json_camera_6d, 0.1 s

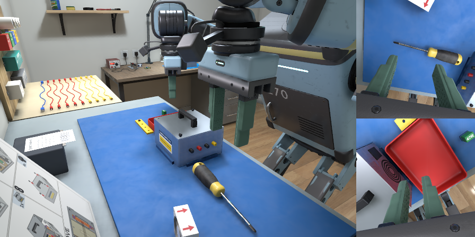R -19 -82 734, 1 91 40, -9 -40 91, 19. L 79 18 359, 1 91 41, -48 -35 80, 50. Base. Camera 365, -1 -92 -40
{"right": {"position": [-0.019, -0.082, 0.734], "rotation": [-0.996, 0.040, -0.077, -0.087, -0.402, 0.911], "gripper": 0.019}, "left": {"position": [0.079, 0.018, 0.359], "rotation": [-0.877, 0.206, -0.433, -0.480, -0.352, 0.804], "gripper": 0.050}, "base": [0.000, 0.000, 0.000]}

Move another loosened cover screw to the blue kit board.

{"right": {"position": [0.007, -0.084, 0.718], "rotation": [-0.987, -0.050, 0.149, 0.157, -0.403, 0.902], "gripper": 0.019}, "left": {"position": [0.079, 0.018, 0.359], "rotation": [-0.877, 0.206, -0.433, -0.480, -0.353, 0.804], "gripper": 0.050}, "base": [0.000, 0.000, 0.000]}
